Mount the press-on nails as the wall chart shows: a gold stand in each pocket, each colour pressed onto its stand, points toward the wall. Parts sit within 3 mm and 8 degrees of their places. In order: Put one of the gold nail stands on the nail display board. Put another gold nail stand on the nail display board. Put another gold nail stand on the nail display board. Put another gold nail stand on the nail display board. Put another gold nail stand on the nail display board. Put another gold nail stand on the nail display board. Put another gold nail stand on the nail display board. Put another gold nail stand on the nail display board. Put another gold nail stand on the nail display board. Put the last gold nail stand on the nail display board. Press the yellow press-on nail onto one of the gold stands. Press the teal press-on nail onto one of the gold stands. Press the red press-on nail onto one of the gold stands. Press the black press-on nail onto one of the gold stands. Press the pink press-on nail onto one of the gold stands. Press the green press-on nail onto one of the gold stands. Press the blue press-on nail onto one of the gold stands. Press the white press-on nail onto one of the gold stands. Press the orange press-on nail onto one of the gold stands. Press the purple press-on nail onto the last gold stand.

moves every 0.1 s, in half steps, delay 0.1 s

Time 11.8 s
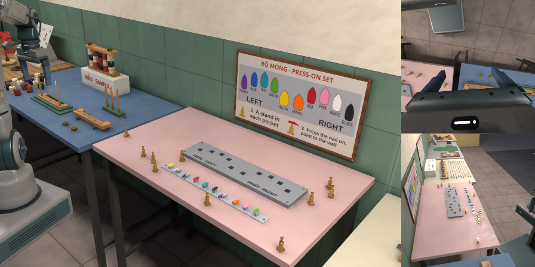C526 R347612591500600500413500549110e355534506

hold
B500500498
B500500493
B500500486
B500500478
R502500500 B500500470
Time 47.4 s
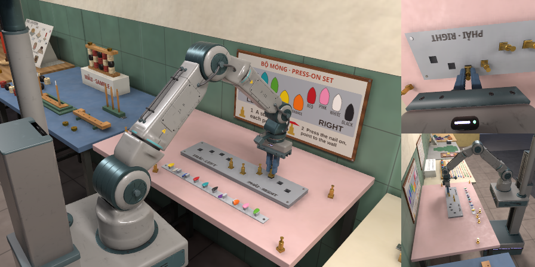C526 R564675536500600500428500569012e505564497

R500514500
R500512500
hold
hold
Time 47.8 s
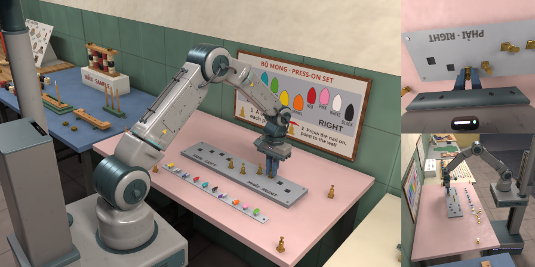C526 R564678536500600500428500569012e506566498

R500504500500498500518
hold
R500502500500500500500
hold
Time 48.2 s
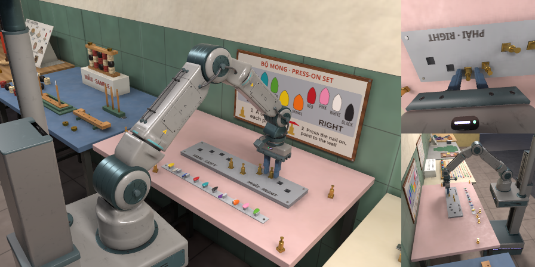C526 R564679536500600500427500569030e506566498

R500488500
R500468500
R502448498
R506434497
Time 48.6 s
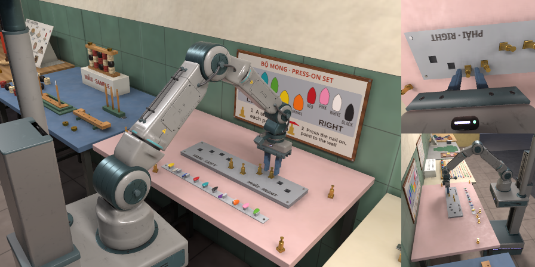C526 R564674536500600500428500569030e505564497

R525440486500496500500
R553460473500492500500
R576484461500488500500
R586496456500486500500
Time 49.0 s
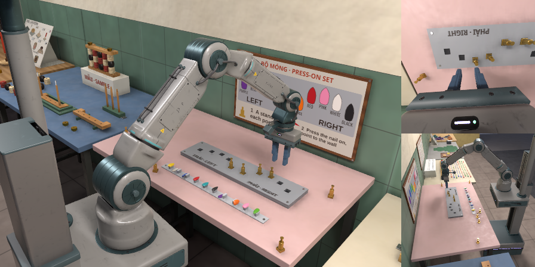C526 R571663532500600500425500566030e505561493

R589500454500486500500
R589504454500486500500
R591508454500486500500
R591510454500486500500
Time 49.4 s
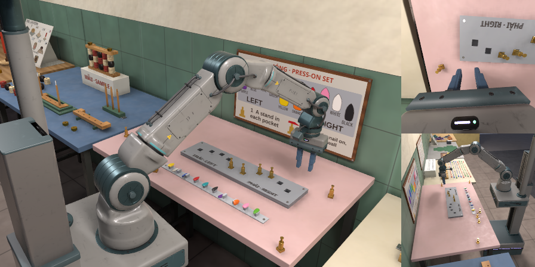C526 R590664522500600500418500558030e516569488

R582514457500488500500
R570518462500490500500
R551520472500492498500
R532520485
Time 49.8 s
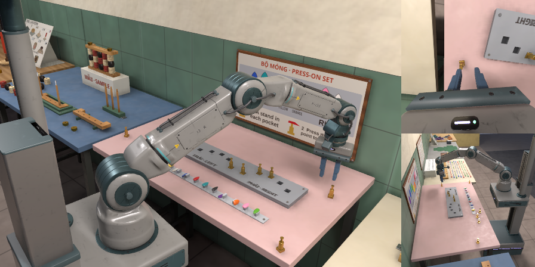C526 R607667513499600500414499550030e528581484

R515516493500498498500
R504512498
R500508500
hold
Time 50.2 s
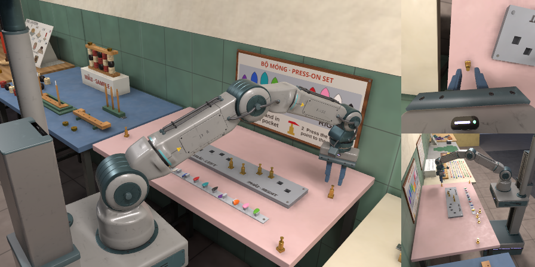C526 R610670512500600500413500549030e531586483

hold
hold
R500516498
R500534498
R500542500
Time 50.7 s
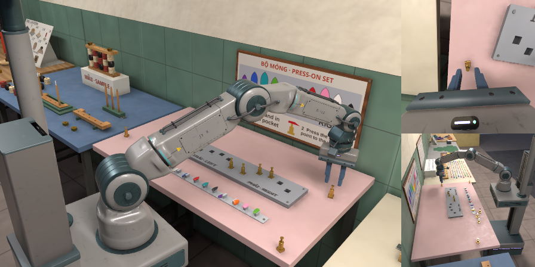C526 R610671512501600500413500549030e531587483

R500536500
R500526500
R500514500
R500506500
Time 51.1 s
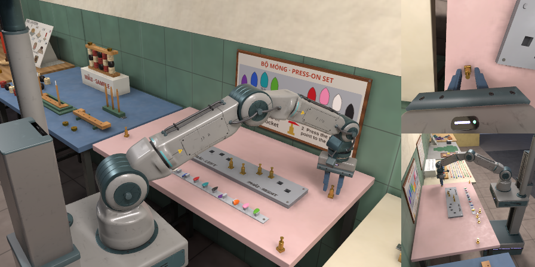C526 R610679512500600500413500549030e532590483

hold
hold
hold
R500498500500500500470
hold
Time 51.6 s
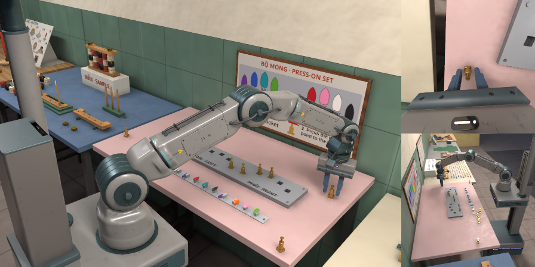C526 R610680512500600500413500549030e533590483

hold
hold
R494492501
R484478505500502500500
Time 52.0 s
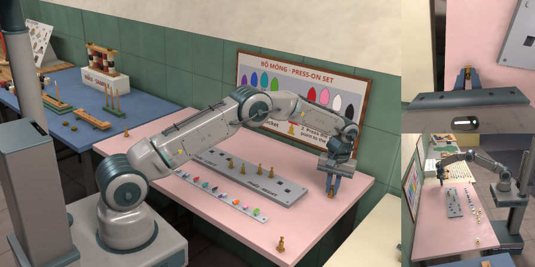C526 R610680512500600500413500549012e532590483

R463466513500506500500
R438466524500512500500
R419474533500516500500
R409480534500516502500
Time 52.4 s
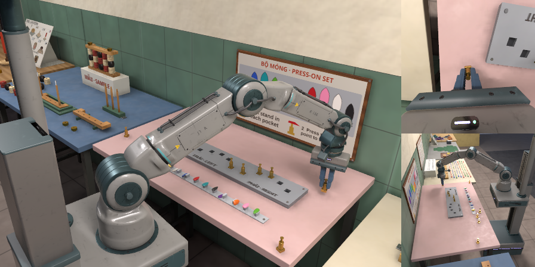C526 R602674514501600500415500553012e527581485

R407484534500516502500
R407488534500518502500
R415496530498516500500
R427502526498514500500
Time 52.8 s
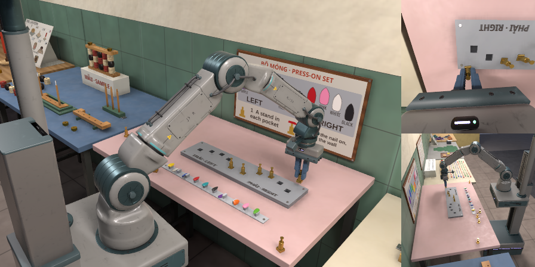C526 R582671522500600501423500563012e514567489

R446508519500510502500
R467514511
R486516505500502500500
R496512504
